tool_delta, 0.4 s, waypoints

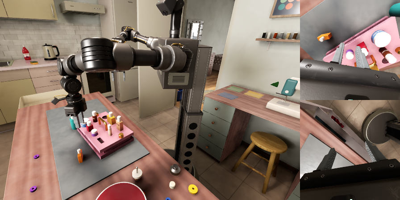R -259 370 1180, 0 100 0, 100 0 5, 80. L -350 426 610, 0 100 -1, 4 1 100, 30. Base. Camera 1413, 1 43 90, 100 -2 0

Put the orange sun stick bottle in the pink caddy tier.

R501500500 L475414529500500500500 B500500500
